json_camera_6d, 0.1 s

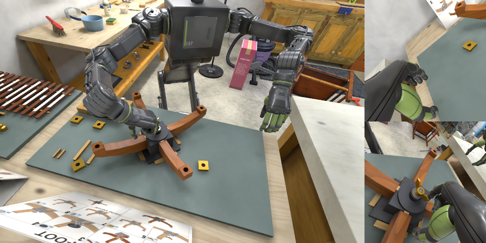R -134 41 623, -6 69 72, 89 -29 35, 43, tips 15 9 125, 15 89 125, 6 44 74, -10 40 66, -22 39 60. L 307 0 647, -6 70 72, 26 -68 69, 59, tips 15 -10 124, 21 -83 125, 4 -84 125, -12 -84 122, -27 -83 111. Base. Camera 1385, 7 -69 -72
{"right": {"position": [-0.134, 0.041, 0.623], "rotation": [-0.447, -0.667, 0.596, 0.892, -0.286, 0.349], "gripper": 0.043, "thumb": [0.015, 0.009, 0.125], "index": [0.015, 0.089, 0.125], "middle": [0.006, 0.044, 0.074], "ring": [-0.010, 0.040, 0.066], "little": [-0.022, 0.039, 0.060]}, "left": {"position": [0.307, 0.000, 0.647], "rotation": [-0.965, -0.225, 0.136, 0.255, -0.682, 0.686], "gripper": 0.059, "thumb": [0.015, -0.010, 0.124], "index": [0.021, -0.083, 0.125], "middle": [0.004, -0.084, 0.125], "ring": [-0.012, -0.084, 0.122], "little": [-0.027, -0.083, 0.111]}, "base": [0.000, 0.000, 0.000]}

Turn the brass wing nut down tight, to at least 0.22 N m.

{"right": {"position": [-0.148, 0.041, 0.623], "rotation": [-0.447, -0.666, 0.597, 0.892, -0.284, 0.351], "gripper": 0.041, "thumb": [0.015, 0.009, 0.125], "index": [0.015, 0.085, 0.125], "middle": [0.006, 0.044, 0.074], "ring": [-0.010, 0.040, 0.066], "little": [-0.021, 0.039, 0.059]}, "left": {"position": [0.306, -0.001, 0.646], "rotation": [-0.965, -0.225, 0.135, 0.255, -0.681, 0.686], "gripper": 0.059, "thumb": [0.015, -0.009, 0.124], "index": [0.021, -0.084, 0.125], "middle": [0.004, -0.084, 0.125], "ring": [-0.012, -0.084, 0.122], "little": [-0.028, -0.087, 0.109]}, "base": [0.000, 0.000, 0.000]}
